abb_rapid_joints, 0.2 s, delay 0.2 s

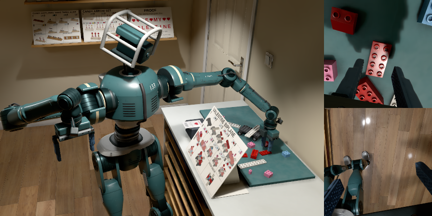R joints 131 80 -99 114 -69 116 -141, 331 -380 417, 0 0 -100, -2 -100 0, 110. L joints 75 85 -113 60 110 -57 49, 304 682 59, 1 0 -100, 98 -18 1, 44. Torso joints 467. Base. Camera 1366 -686 1136, -75 48 -46, 53 85 1
T_ROB_R: MoveAbsJ [130.9,79.8,-98.6,113.7,-69.4,115.6,-141.0], vmax, fine, tool0;
T_ROB_R: g_MoveTo 110.0;
T_ROB_L: MoveAbsJ [75.4,85.1,-113.0,60.1,110.2,-57.1,49.0], vmax, fine, tool0;
T_ROB_L: g_MoveTo 43.7;
Set_torso [467.0];
Set_base [0.0,0.0,0.0];

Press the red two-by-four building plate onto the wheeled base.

T_ROB_L: MoveAbsJ [71.5,82.3,-113.9,56.9,114.6,-53.8,46.8], vmax, fine, tool0;
Set_base [0.0,-0.1,0.0];
